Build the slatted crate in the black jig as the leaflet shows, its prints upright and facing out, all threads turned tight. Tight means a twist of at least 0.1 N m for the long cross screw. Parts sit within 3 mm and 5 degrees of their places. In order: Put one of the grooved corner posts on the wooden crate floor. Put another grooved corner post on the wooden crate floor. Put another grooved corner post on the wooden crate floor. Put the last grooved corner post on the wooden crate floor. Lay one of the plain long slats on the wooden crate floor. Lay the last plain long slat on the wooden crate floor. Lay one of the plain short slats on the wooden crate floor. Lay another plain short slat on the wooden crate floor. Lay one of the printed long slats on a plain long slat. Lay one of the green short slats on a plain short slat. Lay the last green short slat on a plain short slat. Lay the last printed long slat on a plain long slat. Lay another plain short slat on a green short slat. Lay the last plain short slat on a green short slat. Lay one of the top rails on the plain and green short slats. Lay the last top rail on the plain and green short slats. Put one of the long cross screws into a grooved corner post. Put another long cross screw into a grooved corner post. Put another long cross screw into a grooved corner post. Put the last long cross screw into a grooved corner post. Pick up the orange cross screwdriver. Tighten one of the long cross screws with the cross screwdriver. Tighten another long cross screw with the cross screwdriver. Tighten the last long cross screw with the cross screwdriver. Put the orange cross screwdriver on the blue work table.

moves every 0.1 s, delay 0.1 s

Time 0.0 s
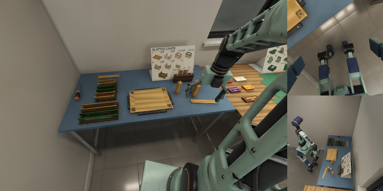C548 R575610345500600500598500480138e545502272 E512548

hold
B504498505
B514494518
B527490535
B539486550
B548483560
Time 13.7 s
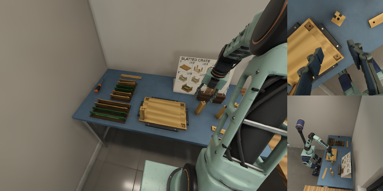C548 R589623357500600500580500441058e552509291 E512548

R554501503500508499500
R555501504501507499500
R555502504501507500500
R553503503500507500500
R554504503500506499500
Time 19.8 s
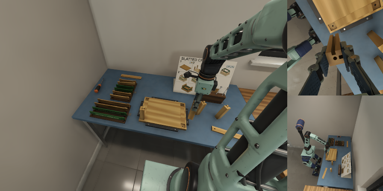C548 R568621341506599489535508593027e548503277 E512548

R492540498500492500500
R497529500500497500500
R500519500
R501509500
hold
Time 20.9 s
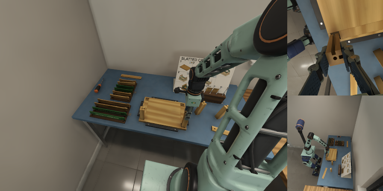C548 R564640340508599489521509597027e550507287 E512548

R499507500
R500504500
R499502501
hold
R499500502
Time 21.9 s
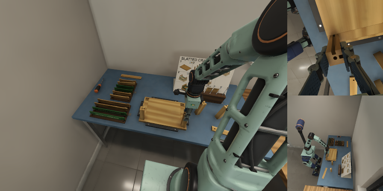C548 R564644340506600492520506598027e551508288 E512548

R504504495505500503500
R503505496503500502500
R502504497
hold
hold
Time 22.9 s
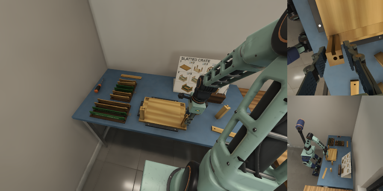C548 R565646337500600500520500598046e554507284 E512548

hold
R500498500
R500490500
R500479500500502500512
R502464501500509500500
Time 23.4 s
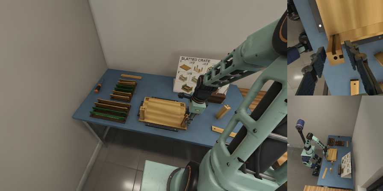C548 R565644337500600500520500598046e553506282 E512548

R505455502500516500500
R510461503500520501500
R515471504500523501500
R523484506499526500500
R528493508499529500500
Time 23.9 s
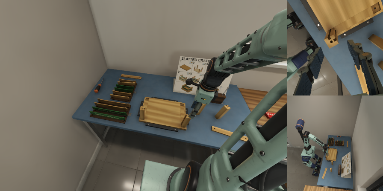C548 R569625338500600501547499588058e547502271 E512548

R533499510499533501500
R536500510500536500500
R538500510500537499500
R538500510500537499500
R538501511500538500500
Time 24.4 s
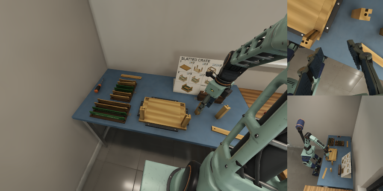C548 R587623343500600500590500544058e553505278 E512548

R538500510500538500500
R538500510500537499500
R537501510500537499500
R537502511501537499500
R537502510501536499500
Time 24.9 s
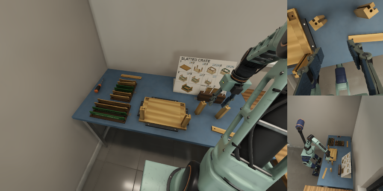C548 R608623349500600500597500474058e561510288 E512548

R534502509500532499500
R531504509500527500500
R535507510500526500500
R539511511500525499500
R530515509501517499500
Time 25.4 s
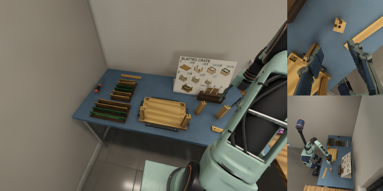C548 R627625354499600500566500425058e570519299 E512548

R518515505501509499500
R508508501
R502503501
hold
hold
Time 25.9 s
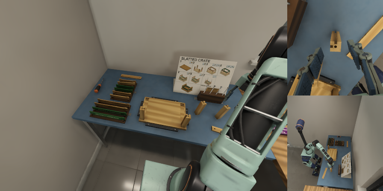C548 R636631357500600500552500415058e575526304 E512548

hold
hold
R500502500500503500500
R499505499500506500500
R498509499500510500500
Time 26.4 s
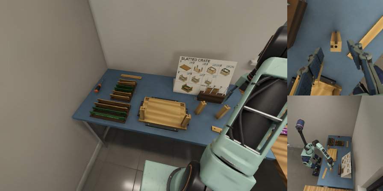C548 R636631357500600500550500413058e575526304 E512548

R498512499500513500500
R499515499500515500500
R499517499500514500500
R499522499500510500500
R499525499500506500500
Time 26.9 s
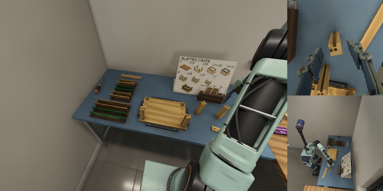C548 R635639356500600500528500404058e575528306 E512548

R500524500
R500518500
R500510499
R500503500
hold
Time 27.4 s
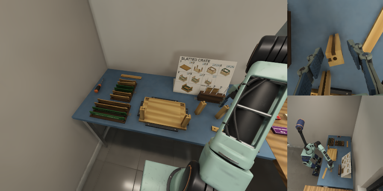C548 R635648356500600500525500403058e577532309 E512548

R500499500500500500460
R500500500500500500460
R500500500500500500460
R500500500500500500460
R500500500500500500462
hold
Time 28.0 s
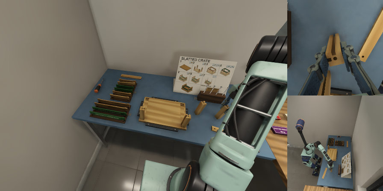C548 R635648356500600500525500403028e577532309 E512548

hold
hold
R500491500
R499479500
R498465501500496500500
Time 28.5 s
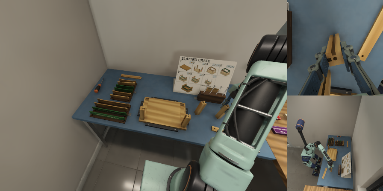C548 R634646356500600500525500403027e576531309 E512548

R495457502499489500500
R490452504499480501500
R484454505499474501500
R481461507498470501500
R477468509498469500500
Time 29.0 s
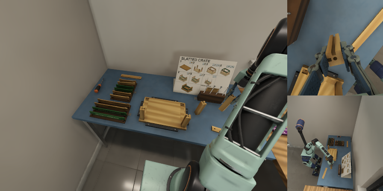C548 R629622358500600499554499416027e571522302 E512548

R473474511498467500500
R468477511498465500500
R465480513498463500500
R463484513498463500500
R462488514498463500500
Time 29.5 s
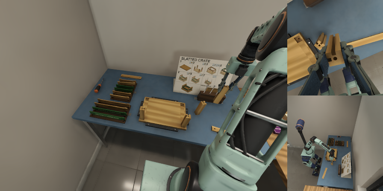C548 R613609364503600496594496467027e564516297 E512548

R461491515498463499500
R461493515499463499500
R461496515499464499500
R460499515499464499500
R460503515499463498500
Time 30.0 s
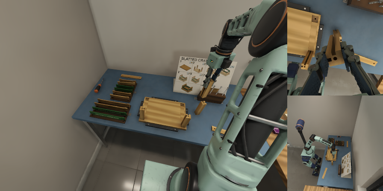C548 R592605372508600497593494535027e557513295 E512548

R464512514500463498500
R469521512500464499500
R478527509501469499500
R485529506501474499500
R489536503501474499500
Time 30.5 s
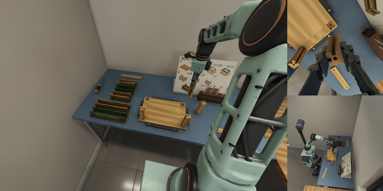C548 R575615378511599503553492584027e553512296 E512548

R492544503501473499500
R495546502501479499500
R497541501501488500500
R499529500
R500520500500499500500
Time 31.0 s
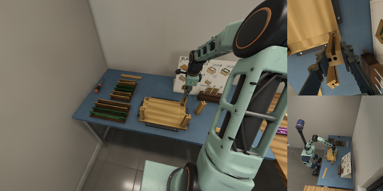C548 R572637379511599507520491598027e556517302 E512548

R500509500
hold
hold
hold
R500503500
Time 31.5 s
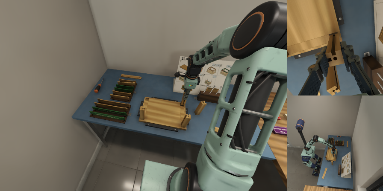C548 R572641380511599508520490598027e557519304 E512548

R500506500
R500507500
R500505499
R499502499
R498501499
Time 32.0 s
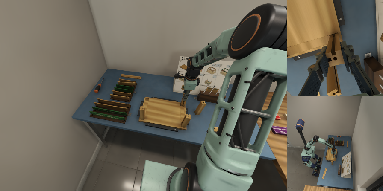C548 R572643379511599508520490598027e557520305 E512548

R497500499
R498500499
R500501501498499502500
R503502502496499505500
R505503503496500507500
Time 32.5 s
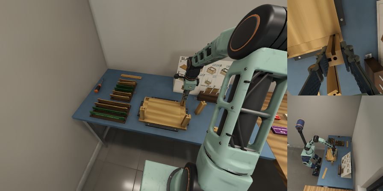C548 R572643380510599506519492598027e557520306 E512548

R506504503496500507500
R505505503497500505500
R504506503498500503500
R502504502
R501501501
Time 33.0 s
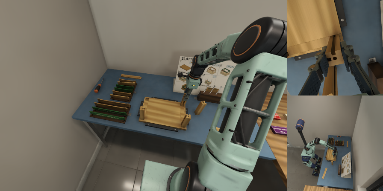C548 R574646381500600500519500598027e564525309 E512548

hold
hold
R501501501500500500519
hold
R500501500
hold
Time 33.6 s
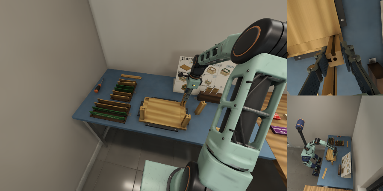C548 R574646381500600500519500598034e565526310 E512548

hold
hold
R500494501
R500484500
R501474499500505500512
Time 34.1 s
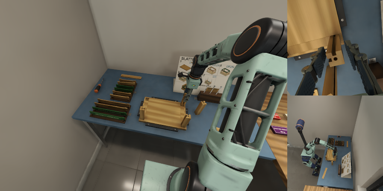C548 R574645381500600500519500598046e565525309 E512548

R503468498500514500500
R507467497500522500500
R511471493500528500500
R517481488500532500500
R524491485500535500500
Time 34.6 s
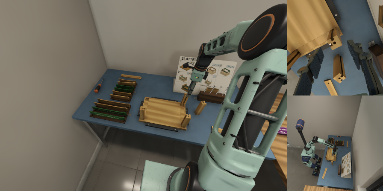C548 R577629379500600500548499588058e561519303 E512548

R528497482500537500500
R529500480500537501500
R529500481500535500500
R528501482499531500500
R523505485499524500500
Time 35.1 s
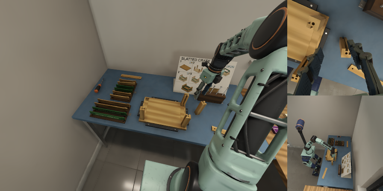C548 R592627370500600501592499539058e561516298 E512548

R517511489500515500500
R509511494500507500500
R503506498
R501501499
hold
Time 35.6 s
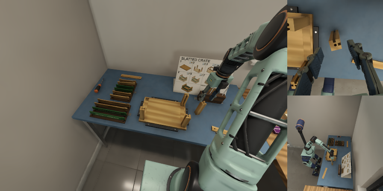C548 R599631365500600500599500514058e563516298 E512548

hold
hold
R500510500
R500520500500501500500
R500529501
R499533500
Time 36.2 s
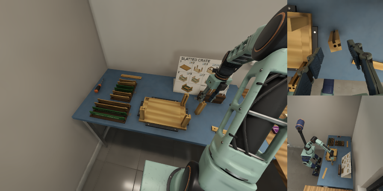C548 R599635365500600500599500513058e564518299 E512548

R499530500
R500522500
R500511500
hold
R500500500
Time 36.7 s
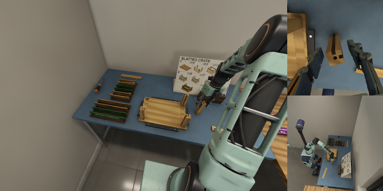C548 R599648365500600500599500513058e567523305 E512548

R500500500500500500460
R500500500500500500460
R500500500500500500460
R500500500500500500460
R500500500500500500465
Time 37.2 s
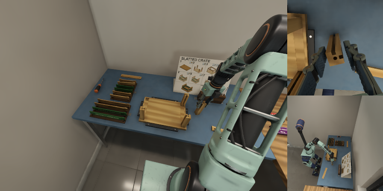C548 R599648365500600500599500513036e567523305 E512548

hold
hold
hold
R500491500
R500481500500501500500
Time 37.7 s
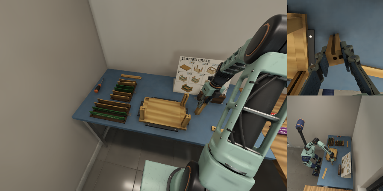C548 R599648365500600500599500513027e567523305 E512548

R500469500500508500500
R499463500499517501500
R498464501498525502500
R497467502498531502500
R496469502498534502500
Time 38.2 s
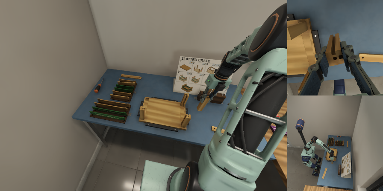C548 R599632365499600500599501490027e563517300 E512548

R495470501499535502500
R494472502499536503500
R492472503499536503500
R489473504500536503500
R487474504500536502500
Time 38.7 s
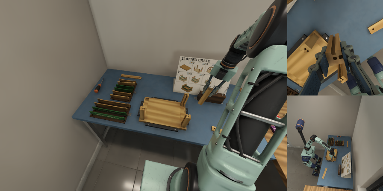C548 R596616366494600500572504430027e557514297 E512548

R484477504500536502500
R480480506501535503500
R478486507501532502500
R477491507501530502500
R476497508501526501500
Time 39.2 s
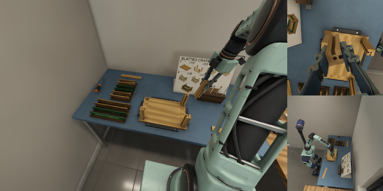C548 R586604369492599506514507401027e550510292 E512548

R476501507501522501500
R481507506501514501500
R488511503501507501500
R495508502
hold
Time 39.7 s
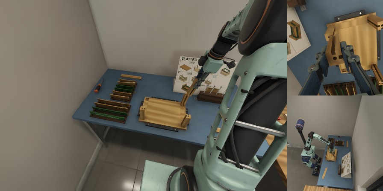C548 R576606372493599511480509402027e545508289 E512548

R500500500500500500500
hold
hold
B500503500
B500506500
B501511500
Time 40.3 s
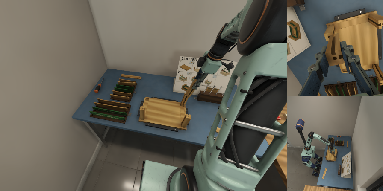C548 R575607372493599511480509403027e545508290 E512548

B501515499
B502519499
B502522500
B502526500
B502529500
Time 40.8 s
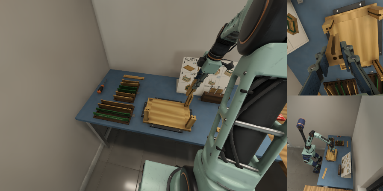C548 R575607372493599511480509403027e545508290 E512548

B503532499
B504534499
B504536499
B503536500
B503537500
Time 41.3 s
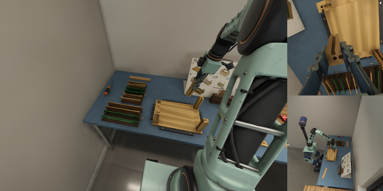C548 R575607372493599511480509403027e545508290 E512548

B503538500
B504538499
B504537499
B503536499
B503534500
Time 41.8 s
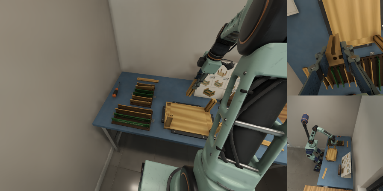C548 R575607372493599511480509403027e545508290 E512548

B503532500
B503529500
B502527499
B502523499
B502519500
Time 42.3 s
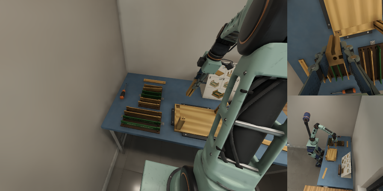C548 R575607372493599511480509403027e545508290 E512548

B501514500
B501510500
B500506500
hold
hold
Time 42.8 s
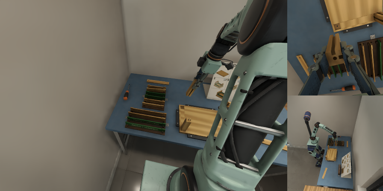C548 R575607372493599511480509403027e545508290 E512548

hold
hold
hold
E496501
E481508
E461516
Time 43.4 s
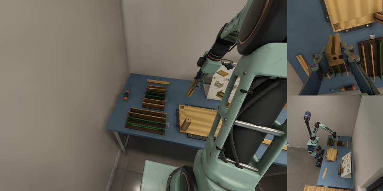C548 R575607372493599511480509402027e545508290 E512548

E451520
E460516
hold
hold
hold
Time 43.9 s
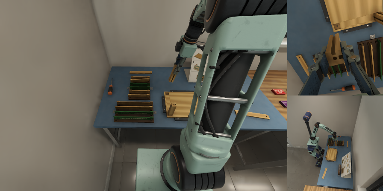C552 R547606385491599509499509400027e533507298 E501552

hold
hold
hold
R500508500
R500518500
R499530501
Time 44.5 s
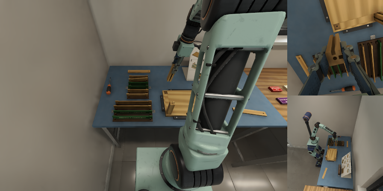C552 R545608386491599509500509400027e532507299 E500553

R499540500
R499545500
R499545500
R500539500
R500531501
